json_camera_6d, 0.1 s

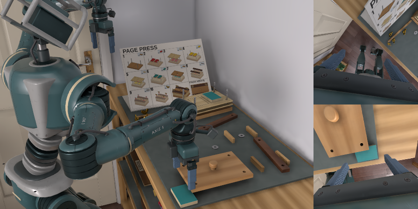R 80 206 992, 5 90 43, 33 39 -86, 100. L -235 -250 1479, 4 90 43, 72 27 -63, 110. Base. Camera 708, -4 -90 -43
{"right": {"position": [0.080, 0.206, 0.992], "rotation": [0.943, -0.184, 0.277, 0.329, 0.392, -0.859], "gripper": 0.100}, "left": {"position": [-0.235, -0.250, 1.479], "rotation": [0.688, -0.337, 0.643, 0.725, 0.268, -0.635], "gripper": 0.110}, "base": [0.000, 0.000, 0.000]}

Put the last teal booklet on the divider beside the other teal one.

{"right": {"position": [0.081, 0.223, 1.001], "rotation": [0.944, -0.182, 0.277, 0.327, 0.386, -0.862], "gripper": 0.100}, "left": {"position": [-0.235, -0.250, 1.479], "rotation": [0.688, -0.337, 0.643, 0.725, 0.268, -0.635], "gripper": 0.110}, "base": [0.000, 0.000, 0.000]}
